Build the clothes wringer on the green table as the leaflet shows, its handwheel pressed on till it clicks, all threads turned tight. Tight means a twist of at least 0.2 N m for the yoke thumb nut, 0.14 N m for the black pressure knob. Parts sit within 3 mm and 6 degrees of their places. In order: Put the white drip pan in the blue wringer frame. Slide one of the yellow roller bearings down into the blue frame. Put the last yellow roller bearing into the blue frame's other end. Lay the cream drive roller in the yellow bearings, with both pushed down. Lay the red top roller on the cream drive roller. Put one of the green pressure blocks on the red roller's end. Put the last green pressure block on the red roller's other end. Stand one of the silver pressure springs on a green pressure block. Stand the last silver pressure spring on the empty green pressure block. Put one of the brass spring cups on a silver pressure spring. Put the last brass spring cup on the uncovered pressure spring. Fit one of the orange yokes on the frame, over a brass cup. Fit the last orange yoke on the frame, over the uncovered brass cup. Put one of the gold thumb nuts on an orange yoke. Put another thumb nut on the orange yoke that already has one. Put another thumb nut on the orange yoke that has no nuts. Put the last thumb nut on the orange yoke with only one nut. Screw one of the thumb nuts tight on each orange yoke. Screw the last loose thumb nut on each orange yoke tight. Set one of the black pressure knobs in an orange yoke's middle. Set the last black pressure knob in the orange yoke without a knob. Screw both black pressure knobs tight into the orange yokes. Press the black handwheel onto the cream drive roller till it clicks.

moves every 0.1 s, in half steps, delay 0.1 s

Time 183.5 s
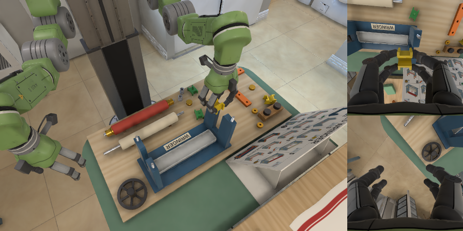C557 R419636297500600500598500483090t518447647i518553646m482553646r482447646e405601368 L525635347502600498583500555025t519520646i518478646m482479646r482520645e499603415

L404504443501504502500
L406508443501504502500
L407508442501504502500
L407508440
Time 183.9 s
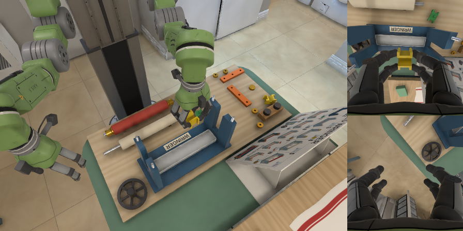C557 R419636297500600500598500483090t518447647i518553646m482553646r482447646e405601368 L504637334501600499585499553025t519520646i518478646m482479646r482520645e491603405

L407508440501502502500
L407508440501502502500
L407506442
L412502447498502501500
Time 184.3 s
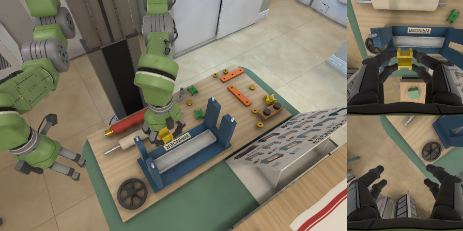C557 R419636297500600500598500483090t518447647i518553646m482553646r482447646e405601368 L484639320501600501585499552025t519520646i518478646m482479646r482520645e482601393

L431500460
L455498476
L479498492
L496498500
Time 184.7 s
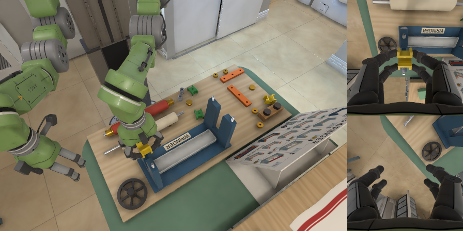C557 R419636297500600500598500483090t518447647i518553646m482553646r482447646e405601368 L473640314501600501586499551025t519520646i518478646m482479646r482520645e477596388

hold
hold
hold
hold
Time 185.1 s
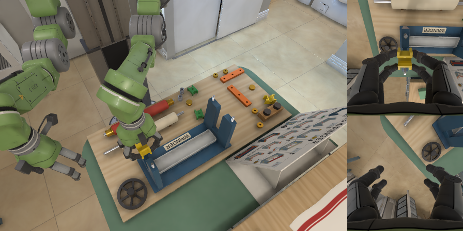C557 R419636297500600500598500483090t518447647i518553646m482553646r482447646e405601368 L473640314500600501586499551025t519520646i518478646m482479646r482520645e477597388

hold
L502498506
hold
hold
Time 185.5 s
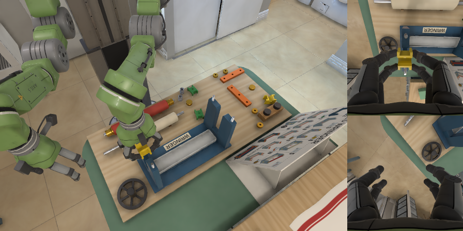C557 R419636297500600500598500482090t518447647i518553646m482553646r482447646e405601368 L473640314500600500586499551025t519520646i518478646m482479646r482520645e477597388

hold
hold
L502502504
L502508504498502501500
L502512504
